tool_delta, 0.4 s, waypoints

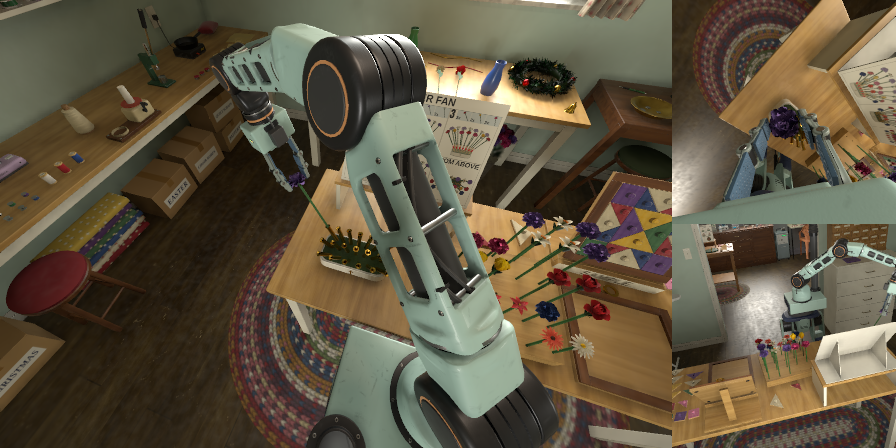R -113 488 492, 27 96 -4, 72 -18 67, 50. Base. Camera 787, 0 82 57, 100 0 0

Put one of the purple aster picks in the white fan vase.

R499500505501500499518 B500500500
